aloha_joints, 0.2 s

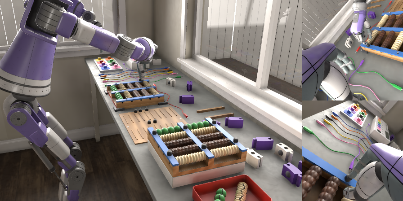R joints 83 -2 -81 51 89 -51 -49, 501 167 71, 0 2 -100, 1 100 2, 13, tips 15 26 124, 15 64 124, 6 43 74, -10 41 66. L joints 58 107 -63 126 96 -25 -14, 348 358 196, 0 0 -100, -86 51 0, 61, tips 15 -9 124, 21 -85 125, 4 -85 125, -12 -85 122. Torso joints 467. Base. Camera 41 -1385 611, 29 87 -39, 95 -32 -1
[1.009, 1.866, -1.101, 2.199, 1.671, -0.432, -0.246, 0.63, 0.015, -0.009, 0.124, 0.021, -0.085, 0.125, 0.004, -0.085, 0.125, -0.012, -0.085, 0.122, 1.453, -0.037, -1.405, 0.893, 1.562, -0.892, -0.847, 0.13, 0.015, 0.026, 0.124, 0.015, 0.064, 0.124, 0.006, 0.043, 0.074, -0.010, 0.041, 0.066, 0.467, 0.000, 0.000, 0.000]

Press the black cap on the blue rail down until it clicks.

[1.012, 1.862, -1.096, 2.194, 1.677, -0.439, -0.250, 0.63, 0.015, -0.009, 0.124, 0.021, -0.085, 0.125, 0.004, -0.085, 0.125, -0.012, -0.084, 0.122, 1.438, -0.056, -1.412, 0.841, 1.558, -0.894, -0.878, 0.15, 0.015, 0.026, 0.124, 0.015, 0.068, 0.125, 0.006, 0.043, 0.074, -0.010, 0.041, 0.066, 0.466, 0.000, 0.000, 0.000]
